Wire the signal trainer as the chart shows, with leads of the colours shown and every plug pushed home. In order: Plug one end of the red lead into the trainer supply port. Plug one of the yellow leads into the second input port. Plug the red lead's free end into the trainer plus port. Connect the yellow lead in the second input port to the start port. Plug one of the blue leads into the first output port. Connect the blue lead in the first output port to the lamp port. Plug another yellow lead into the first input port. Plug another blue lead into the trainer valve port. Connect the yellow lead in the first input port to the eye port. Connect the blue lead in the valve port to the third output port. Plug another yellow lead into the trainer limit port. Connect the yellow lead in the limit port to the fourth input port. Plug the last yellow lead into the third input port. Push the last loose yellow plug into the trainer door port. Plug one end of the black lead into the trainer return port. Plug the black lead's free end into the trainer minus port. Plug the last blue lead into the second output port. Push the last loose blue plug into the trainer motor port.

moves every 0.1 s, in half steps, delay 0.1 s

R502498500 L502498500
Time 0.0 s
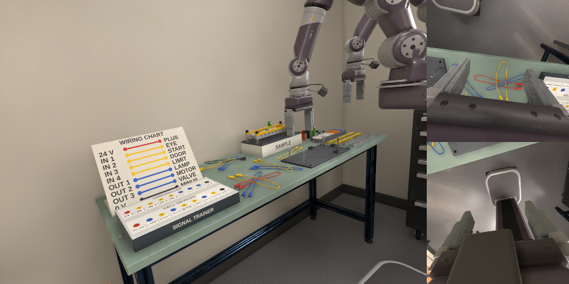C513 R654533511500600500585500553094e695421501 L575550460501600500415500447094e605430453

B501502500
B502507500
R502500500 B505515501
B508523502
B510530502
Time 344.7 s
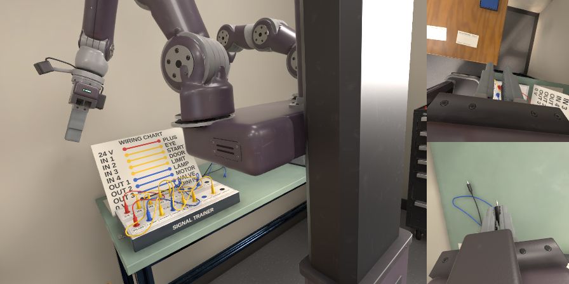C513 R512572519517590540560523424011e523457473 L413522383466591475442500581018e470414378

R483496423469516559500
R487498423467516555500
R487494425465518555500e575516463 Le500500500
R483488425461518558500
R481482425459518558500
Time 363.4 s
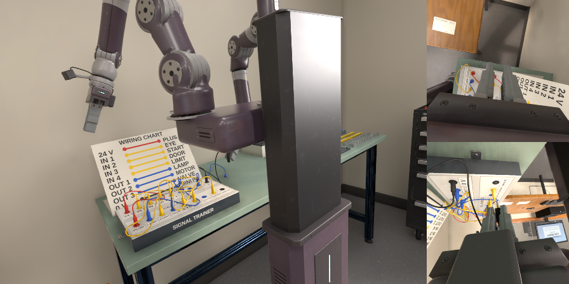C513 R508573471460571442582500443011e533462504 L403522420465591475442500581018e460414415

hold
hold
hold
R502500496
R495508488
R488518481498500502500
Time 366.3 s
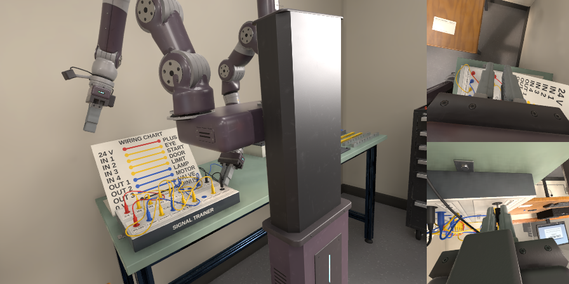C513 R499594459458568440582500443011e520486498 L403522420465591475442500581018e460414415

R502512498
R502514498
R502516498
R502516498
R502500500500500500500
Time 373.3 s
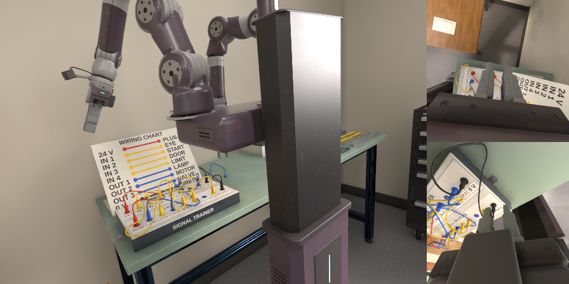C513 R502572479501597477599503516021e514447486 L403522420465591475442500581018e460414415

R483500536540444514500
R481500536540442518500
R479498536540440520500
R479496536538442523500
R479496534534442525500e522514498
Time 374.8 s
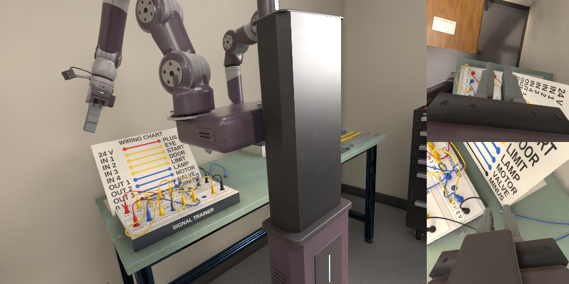C513 R483570503433574490470485594021e528458501 L403522420465591475442500581018e460414415

R492512517496432504500
R492520517496434500500
R494530517493434495500
R496540516493434489500
R498550516495438484500
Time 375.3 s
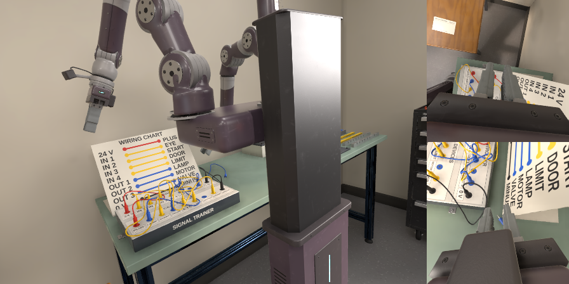C513 R480575508455569444417489554021e521474518 L403522420465591475442500582018e460414415

R501556516497448484500
R503560510499466488500
R502556502499484494500
R502544500502494500500
R502528498
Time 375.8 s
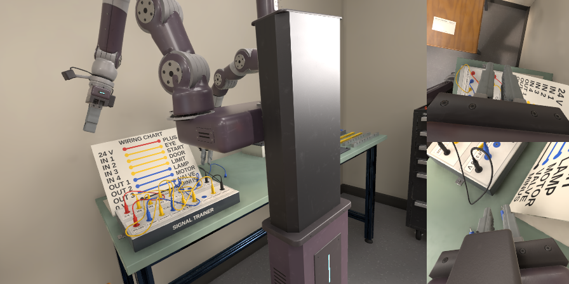C513 R480589512484570431403500523021e515492519 L403522420465591475442500582018e460414415

hold
R500500498500502500500
hold
hold
R498508498502498500500
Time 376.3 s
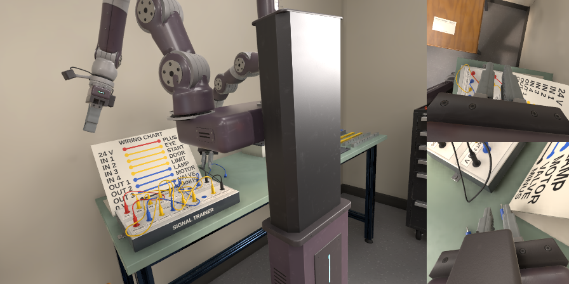C513 R480593512484571431403500523021e514496519 L403522420465591475442500581018e460414415

R494518497502496500500
R494524497502494500500
R494520499504494500500
R496512498
hold
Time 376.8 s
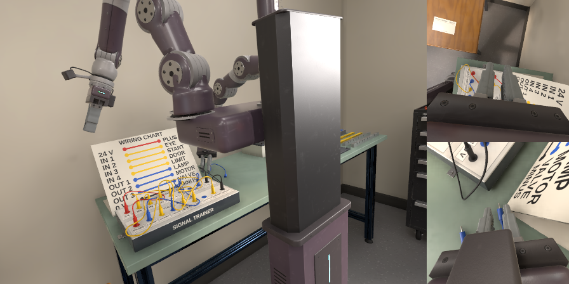C513 R478597511487572432402500518021e513501518 L403522420465591475442500581018e460414415

hold
hold
R502500500
R502504500
R502508498
R502508498
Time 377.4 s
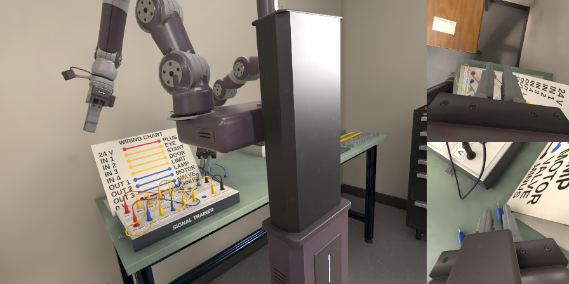C513 R478599511487572432402500518021e513503518 L403522420465591475442500581018e460414415

R502508500
R502508500
R502508498
R502508498
R502510498
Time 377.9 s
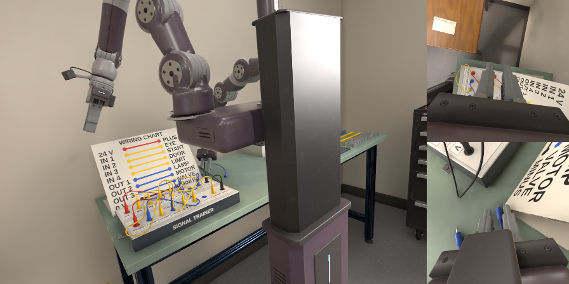C513 R478601511487572432402500518020e513506517 L403522420465591475442500581018e460414415

R500512498
R500510498
R500510500
hold
R502504498
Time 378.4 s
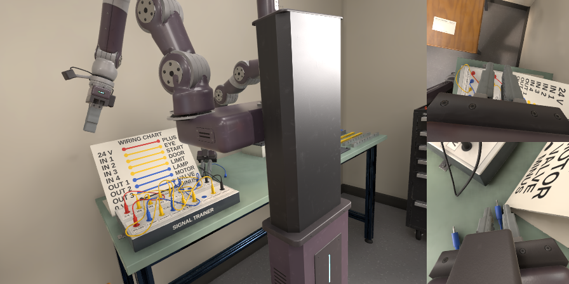C513 R478604511487572432402500518020e513508517 L403522420465591475442500581018e460414415

hold
hold
hold
R500504496
R499510494
R499510494
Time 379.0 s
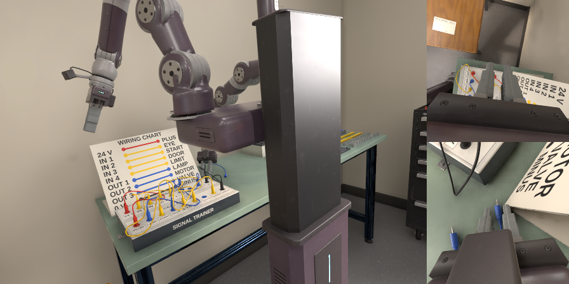C513 R478605511487572432402500518020e513509517 L403522420465591475442500581018e460414415

R500506496500500500480
hold
hold
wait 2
R502488500
R502470500
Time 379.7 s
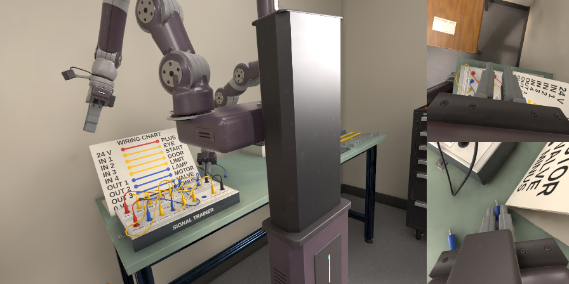C513 R478606511487572432402500518010e513510517 L403522420465591475442500581018e460414415

R502442500502500502500
R502420498
R497402494507496505500
R491392487513494513500
R486388481520492516500
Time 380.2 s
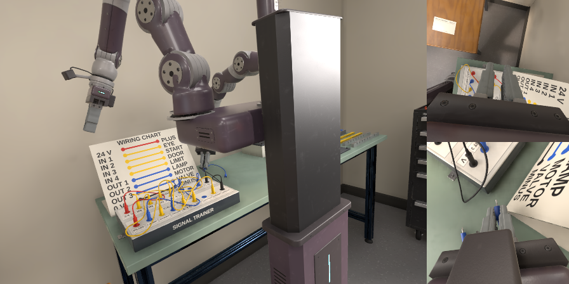C513 R477590510485574434402496518010e512491517 L403522420465591475442500581018e460414415

R484392477522492520500
R479396474528490523500
R475406470535488527500
R466426461545486530500
R458448456555484533500
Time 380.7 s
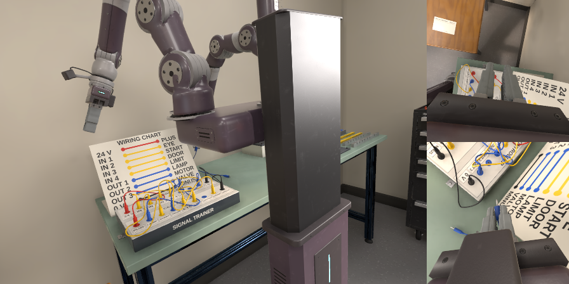C513 R471563504473584453404473507010e515456505 L403522420466591475442500581018e460414415

R455468452561484530500
R455484450565486526500e530488389 Le498500500
R455492446570486520500e541520380 Le498500502
R456496442573488511500
R460500441571490503500
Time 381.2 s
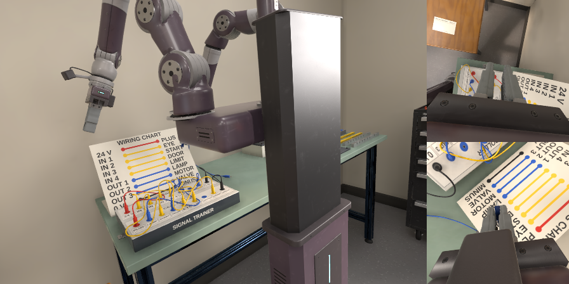C513 R457556490453588505416457466010e523449470 L403522420466591475442500581018e460414415

R461504447564492500500e485542425
R466504461548494500500e463526447
R473504472532496499500e466518463
R489504485516498499500e482512482
Re495504494
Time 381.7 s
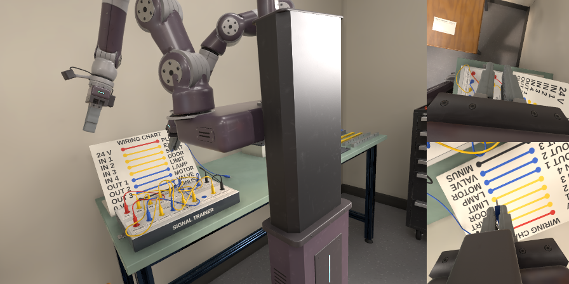C513 R450558480453579540418479447010e518456457 L403522420465591475442500582018e460414415

hold
hold
hold
B496499500
B486496500
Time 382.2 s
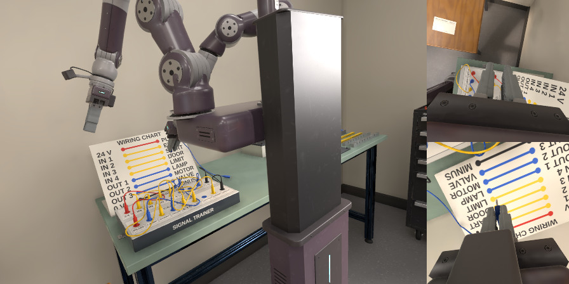C513 R449558480453578542418479446010e518456457 L403522420465591475442500581018e460414415

B471491500
B458487500
B450484500
B447483500
B448484500
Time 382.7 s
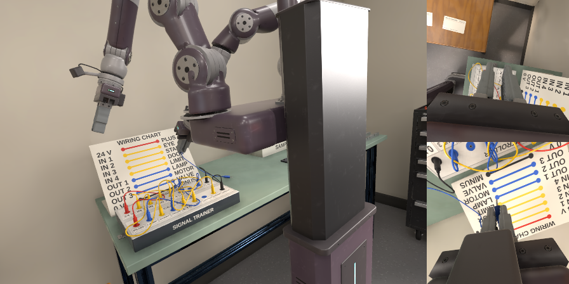C513 R463558469453578542418479446010e532456446 L417521409465591475442500581018e475413404

B455487500
B467490500
B482494500
hold
hold
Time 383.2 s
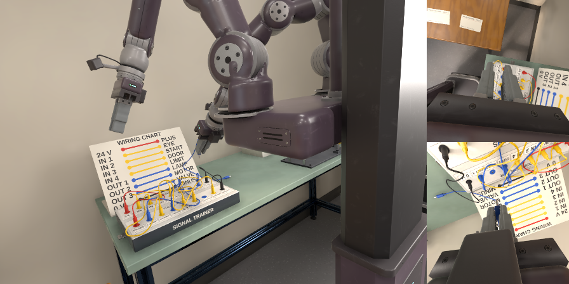C513 R481557455452577542419479446010e549457433 L435521395465590476442499582018e491414392

hold
hold
hold
hold
hold
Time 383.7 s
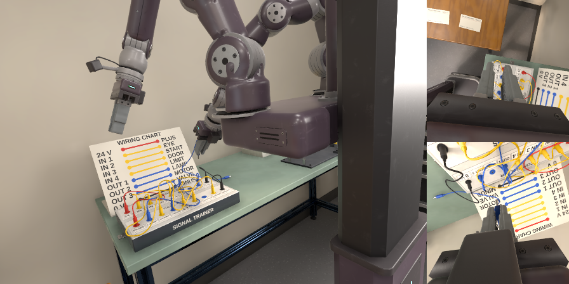C513 R480558456453578541418480446010e549456433 L434522396466591475442500581018e491414391

hold
hold
hold
R499504494506500497500
R495512486516500495500
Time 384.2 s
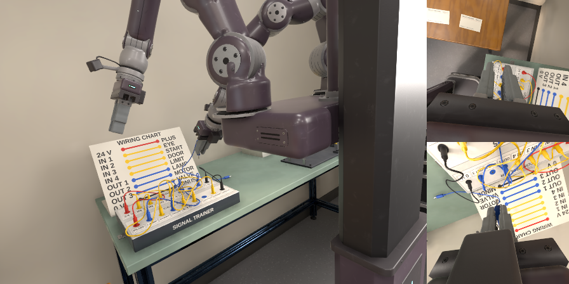C513 R480558456453578542418480446010e548457432 L434522396466591475442500581018e491414391

R486526481525500492500
R478540478529498489500
R481548488523498490500
R486548499514500495500
R493536507506500499500
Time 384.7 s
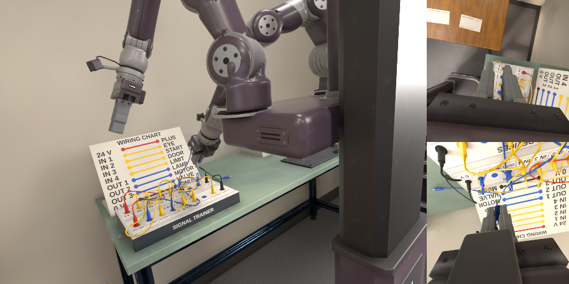C513 R475568452460571557418499443010e536470425 L434522396465591475442500582018e491414391

R497520506
R500508504
hold
hold
hold
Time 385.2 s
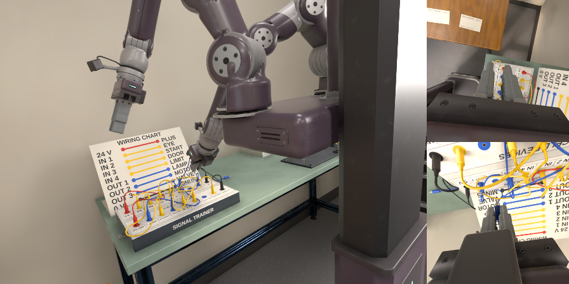C513 R474572453459570558418500443010e535473425 L434522396465591475442500581018e491414391

R495508511
R490520521502500502500
R483530532
R477534538504498504500
R474540543504498504500
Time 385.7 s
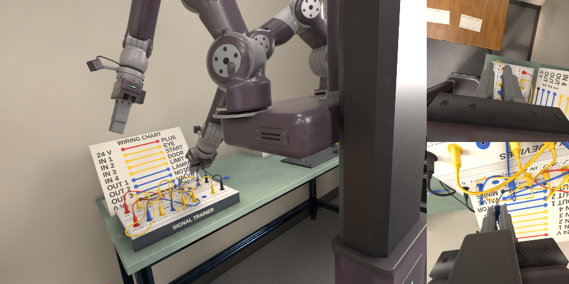C513 R472576457459570559418500443010e533478427 L434522396465591475442500582018e491414391

R474542543505500506500
R481540532
R488534521502498504500
R495524511502498502500
R502516504
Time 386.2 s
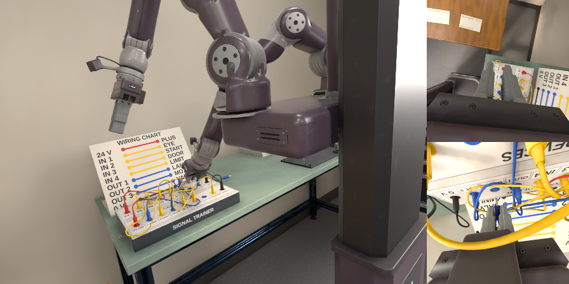C513 R465588467457567561418500443010e529491432 L434522396465591475442500582018e491414391

R504508500
hold
hold
hold
hold
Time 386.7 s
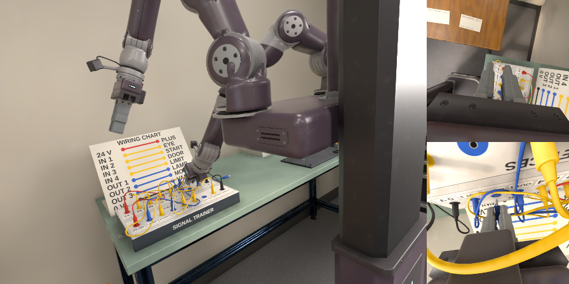C513 R465590467457566561418500443010e529494432 L434522396465591475442500581018e491414391

hold
hold
R502500498
R502504498
R502506498
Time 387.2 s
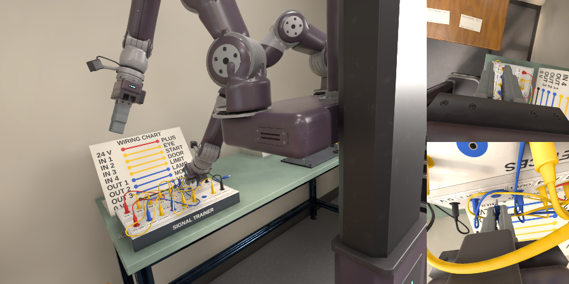C513 R465591467457566561418500443010e528494432 L434522396465591475442500581018e491414391

R502508498
R502508500
R504510500
R504510500
R504512500
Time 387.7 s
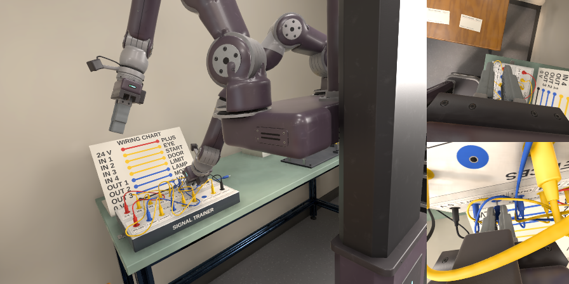C513 R465593467457566562418500443010e528496432 L434522396465591475442500581018e491414391

R504514500
R504514500
R504516500
R504520500
R504522500
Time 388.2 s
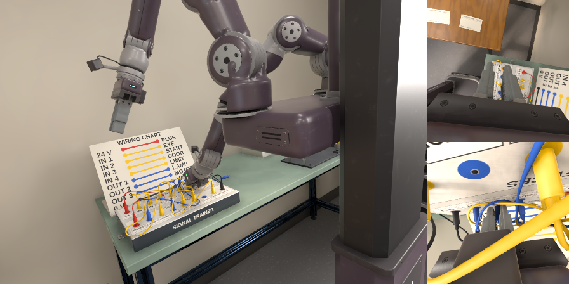C513 R465595467456565562418500443010e528499432 L434522396465591475442500582018e491414392

hold
R504510498
R504508498
R504506498
hold
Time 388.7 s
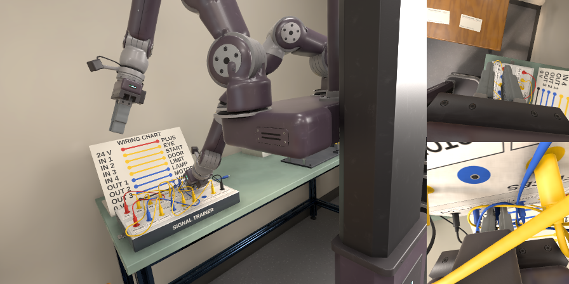C513 R465595467457565562418500443010e528500432 L434522396465591475442500581018e491414392

hold
R502498500500500500500
hold
hold
hold
R502498500500500502510 L494488503500500500503
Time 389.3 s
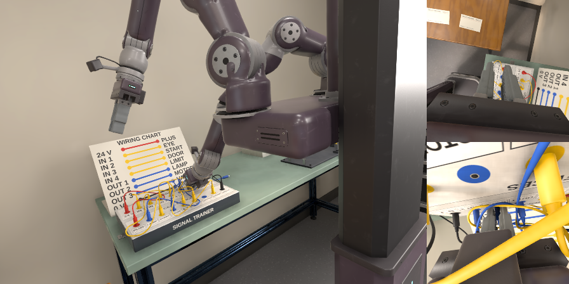C513 R465595467457565562418501443010e528499432 L434522396466591475442500581018e491414391

R502498498500500500508 L480478506
R507492493498500500500 L467466509
R513482487496498500500 L459458514
R520462478 L473470529504500496500
R523440472 L496490545507502493500
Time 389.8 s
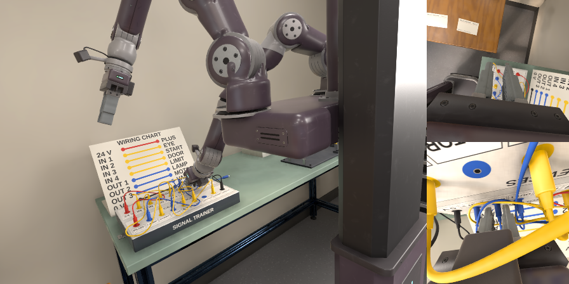C513 R467593465457566561418499442018e529497431 L426515399466591476442500581021e491414391

R524424476500502500500 L524516560511502489500
R527416489498506500500 L545536570513502485500
R530426523496514502500 L558550579514502483500
R533442557492522505500 L562556585516504480500
R538456583488528505500 L564558586518504480500
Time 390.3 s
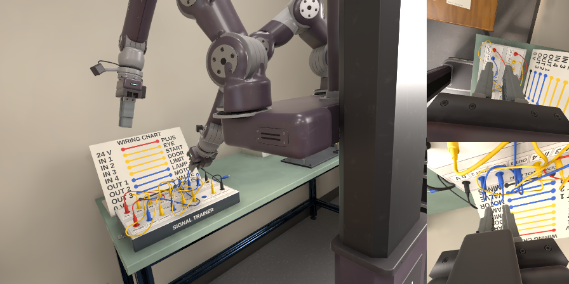C513 R473574464459567562415496448018e534478430 L435523417478597486443500582021e487416397

R543464596489532507500 L564556584518502480500
R552470600489534507500 L564554580516502480500
R559476595487534507500 L561552577514502481500
R565476590487534509500 L564552578516502480500
R571474590487536509500 L564554580516502480500
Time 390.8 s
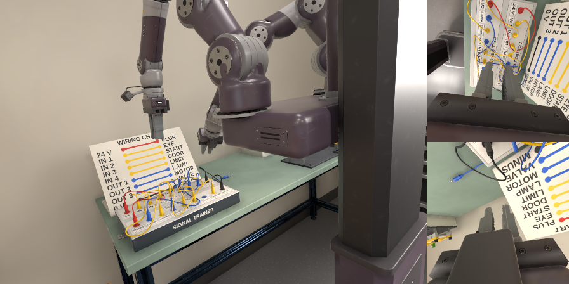C513 R487565491473573563404484478018e541465446 L452539442498600500445498583021e482424413

R578472585487536507500 L562552579514502481500
R582470579487536507500 L560550579514502481500
R587470572487536509500 L562550579514502481500
R591468568487538509500 L564552578514500481500
R598468563485540509500 L562550579514500483500
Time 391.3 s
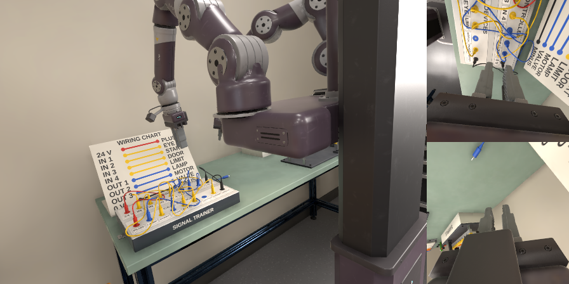C513 R508558512487580559404475513018e552455457 L468553463515598511446499584021e479437428

R604466557485540509500 L559550577514500483500
R607466548485540507500 L559550577514500483500
R606466540485540507500 L562550579512498483500
R607466530483542510500 L562552581512498481500
R609466524483542510500 L562552581512498481500
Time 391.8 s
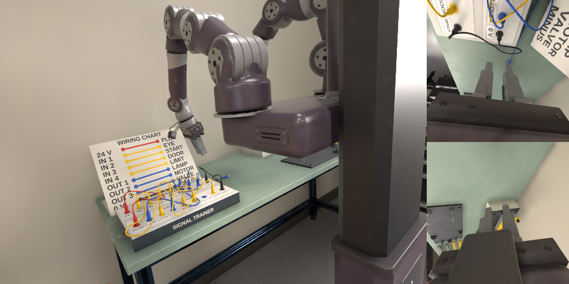C513 R533550524498587550416471546018e562445463 L482566483529594520445499584021e481449440

R610466516483544510500 L557550577512498483500
R611464508481544510500 L555548575513496485500
R610462498481546510500 L553550571511496487500
R610462490479548510500 L550554566509496487500
R607460482479548510500 L535558547507496489500
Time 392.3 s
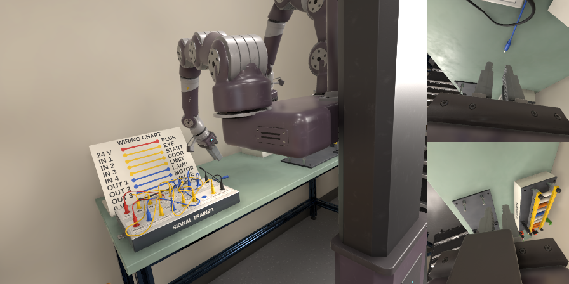C513 R564539526505595532450475583018e577428469 L499582506542586529444500583021e487474453

R602458476479548510500 L521558526505498493500
R598458469479550512500 L509548507
R593456461477552512500 L502534498
R588454456477552512500 L498518496
R580456454477550512500
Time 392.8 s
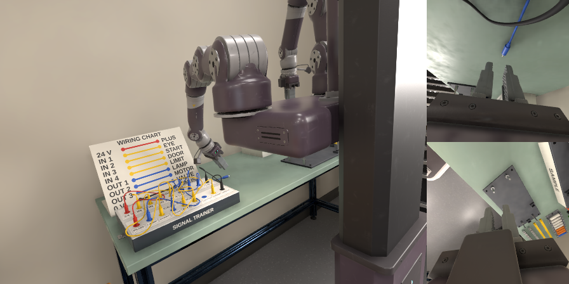C513 R590528519504599510495490599018e590420464 L501593509545584531443500582021e488487455

R561464462483540510500
R538474474488526505500
R519486484492514501500
hold
hold
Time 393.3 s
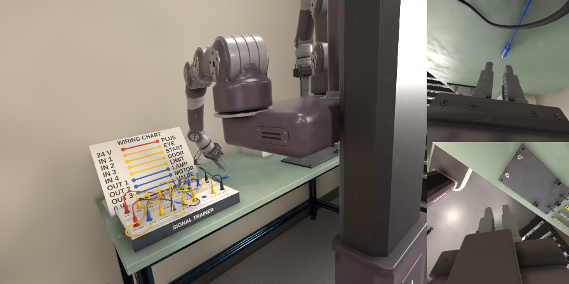C513 R600522513500600500517500599018e594418461 L501593509545584531443500582021e488487455

R500498496500500500500
R500498496
hold
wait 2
R498498496
R497498494
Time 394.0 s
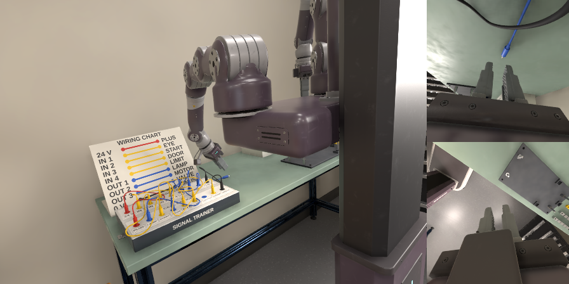C513 R600522513500600500517500599018e594418461 L501593509545584531443500582021e488487455

hold
hold
hold
L501508506500504500500
L501520514500508502500
L501530516500510502500
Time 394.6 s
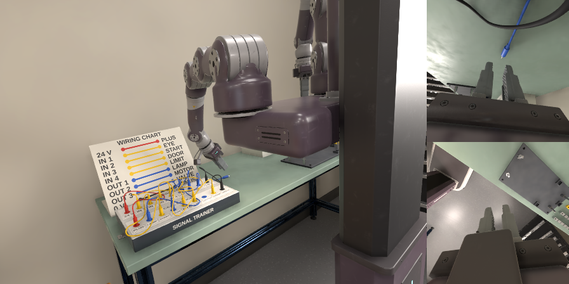C513 R599522513500600500517500599018e594418461 L501595511545584530445500583021e488491455

L499534516500510502500
L499534508
L498530500500502500500
L498522496
L500514496
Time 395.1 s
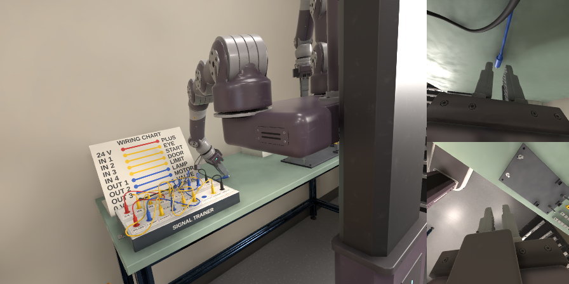C513 R599522513500600500517500599018e594418461 L501604514546585526450500587021e489504454

L500506498
hold
hold
hold
L500502496
L498506496
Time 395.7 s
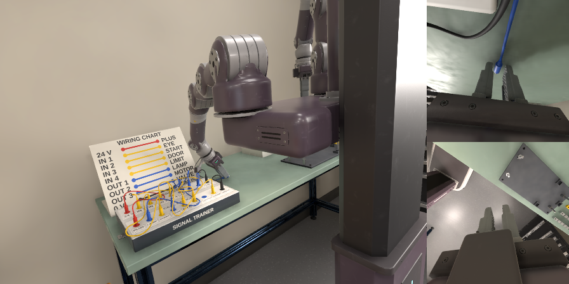C513 R599522513500600500517500599018e594418461 L501605514546585527450500586021e489505454

L498506496
L500502498500500500479
hold
hold
L500500498
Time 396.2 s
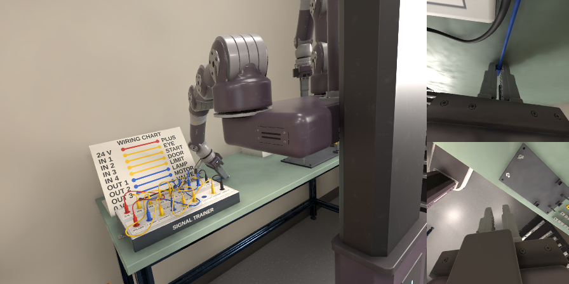C513 R599522513500600500517500599018e594418461 L501607513546585526450500586011e489507453

L500498498
L500486498
L500468498
L498442496500498500500
L491426491498496500500
L470424479494488497500
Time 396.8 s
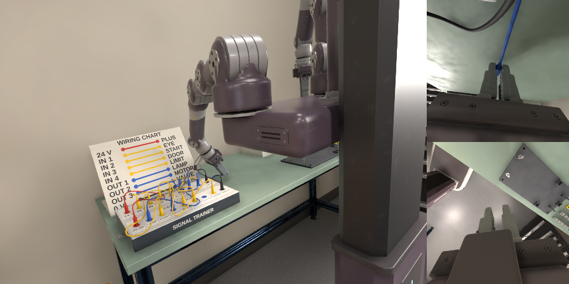C513 R599522513500600500517500599018e594418461 L501598513545585527448500586011e488494455

L449432467489480493500
L434442460487474493500
L425450453485472493500
L421454447483468492500
L418454443483466492500
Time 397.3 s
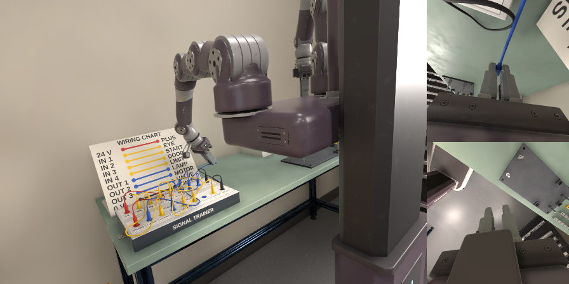C513 R599522513500600500517500599018e594418461 L485582504544585529431511572011e477476449

L420458435483464490500
L423462429483462490500
L425466425483460490500
L426470423481460488500
R500498498 L432476418481460486500
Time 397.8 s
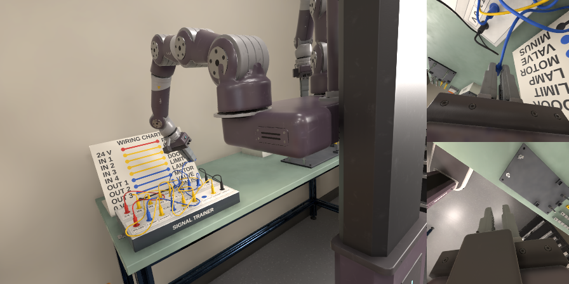C513 R599522513500600500517500599018e594418461 L466573489541586531414525544011e466467439

L435482412483458486500
L439488405483456486500
L445490401480454484500
L450494398480454482500
L456496396482452482500
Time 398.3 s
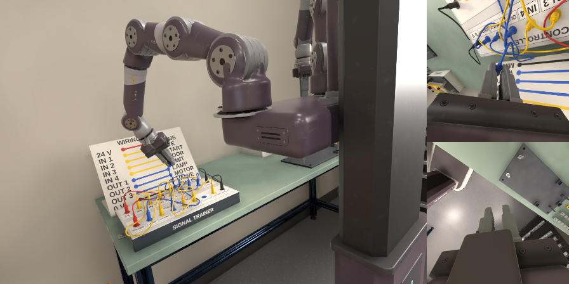C513 R599522513500600500517500599018e594418461 L448568463540585534410543498011e453460420

L464498393482450480500
L472498392482450480500
L480498395484452479500
L489500399484452479500
L496500396484450477500
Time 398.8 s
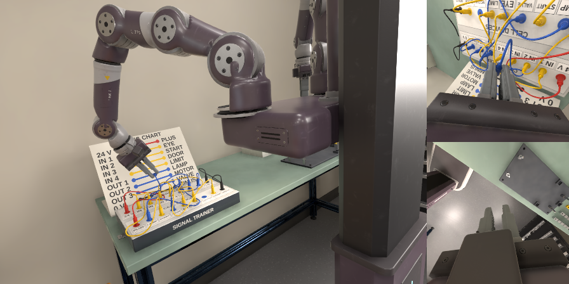C513 R599522513500600500517500599018e594418461 L439568435539583540431555453011e445457400

L502498393486448475500
L510498395487446473500
L517498400487448473500
L517500422490460479500
L513500449493474485500
